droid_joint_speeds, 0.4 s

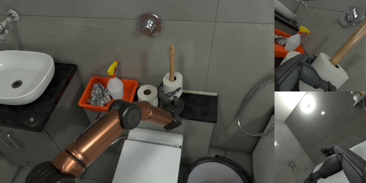R joints 26 26 18 117 117 57 -82, 543 -108 481, 23 97 5, 96 -23 15, 81, tips 13 -10 103, 18 89 104, 3 90 105, -11 90 102. L joints 64 68 9 61 43 -74 56, 285 821 181, 35 93 -3, 93 -35 5, 81, tips 14 9 104, 17 -87 105, 3 -87 105, -11 -87 103. Torso joints 20. Camera 411 -1 1089, -24 62 -74, 97 23 -11

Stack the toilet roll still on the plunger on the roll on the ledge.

[0.00, 0.00, 0.00, 0.00, 0.00, 0.00, 0.00, 0.00, 0.000, 0.000, 0.000, 0.000, 0.000, 0.000, 0.000, 0.000, 0.000, 0.000, 0.000, 0.000, 0.00, -0.08, -0.01, 0.15, -0.02, -0.08, 0.08, 0.17, -0.001, -0.010, -0.003, -0.001, 0.007, -0.002, 0.000, 0.002, 0.000, 0.000, 0.000, 0.000, 0.000]
